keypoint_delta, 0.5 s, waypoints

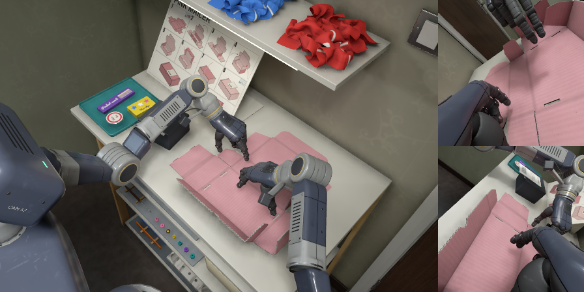R 136 842 554, 1 100 -2, -66 2 75, 96, tips 15 -12 123, 23 106 124, 6 106 125, -10 40 66, -22 39 60. L 83 901 748, 18 98 -10, -84 20 50, 54, tips 14 2 124, 15 -92 126, 6 -43 74, -10 -40 66, -21 -40 59. Base. Camera 925, 3 76 65, 100 -4 0

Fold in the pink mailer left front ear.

R497508502500500501500500501t500500500i500500500m500500500r500500500l500500500 L508503491506498496494500502t502493500m500500500r500500500l500500500 B500500500
